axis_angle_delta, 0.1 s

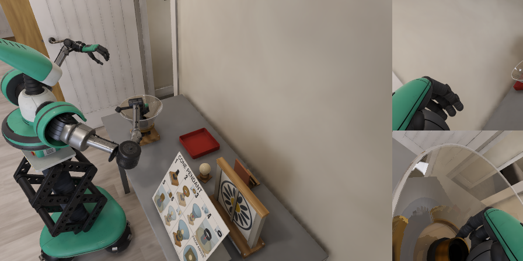R 475 -138 133, 14 -9 -99, 54 84 0, 28, tips 15 17 124, 15 74 125, 6 45 62, -10 43 56, -22 42 51. L 507 263 338, 37 -52 -77, -45 63 -63, 35, tips 15 -22 124, 21 -72 125, 4 -72 125, -12 -72 121, -28 -75 109. Base. Camera -185 -1209 1141, 54 52 -66, 71 -71 2

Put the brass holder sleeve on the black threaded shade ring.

right position: 0.0 0.0 0.0; rotation: -0.01 0.22 0.97 0.2; gripper: 3.1; thumb: 0.0 -0.2 0.0; index: 0.0 0.2 0.0; middle: 0.0 0.0 0.0; ring: 0.0 0.0 0.0; little: 0.0 0.0 0.0
left position: 0.0 0.0 0.0; gripper: 3.5; thumb: 0.0 0.1 0.0; middle: 0.0 0.0 0.0; ring: 0.0 0.0 0.0
base: 0.0 0.0 0.0
